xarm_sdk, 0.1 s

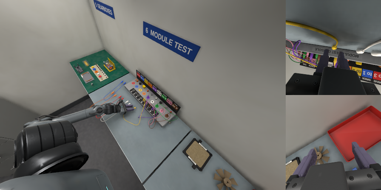R 454 -431 225, 68 -30 -67, -41 -91 0, 94. L 387 428 32, 83 -25 -50, 29 96 0, 25. Base. Head 50 55. Camera 206 56 799, 37 45 -82, 77 -64 0
right.set_servo_cartesian([454.0, -430.5, 224.7, 179.7, -47.9, -23.8])
right.set_gripper_position(850)
left.set_servo_cartesian([387.0, 428.2, 32.4, -179.9, 60.0, 163.1])
left.set_gripper_position(229)
base.move(0.0, 0.0, 0.0)
head.move(50.5, 54.7)

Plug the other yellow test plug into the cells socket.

right.set_servo_cartesian([453.5, -430.7, 224.6, 179.7, -47.8, -23.8])
left.set_servo_cartesian([394.3, 426.1, 23.4, -179.9, 60.0, 163.1])
base.move(-0.1, 0.0, 0.0)
